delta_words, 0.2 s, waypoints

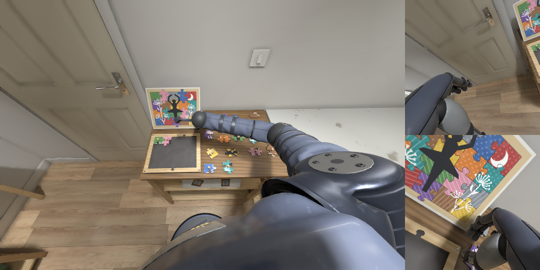R -22 625 502, 0 100 2, 3 -2 100, 22, tips 15 28 124, 23 65 126, 7 65 125, -10 40 66, -22 39 59. L -451 311 42, 0 100 0, 44 0 -90, 96, tips 15 12 123, 21 -106 124, 4 -106 125, -13 -107 122, -28 -104 102. Base. Head -26 54. Camera 697, 0 81 59, 100 0 0

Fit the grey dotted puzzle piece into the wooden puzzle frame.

R right 35 down 1 away 18 tipnear 1 ccw 5 open 1t500500500i500500500m500501500r500500500l500500500 L right 0 B500500500
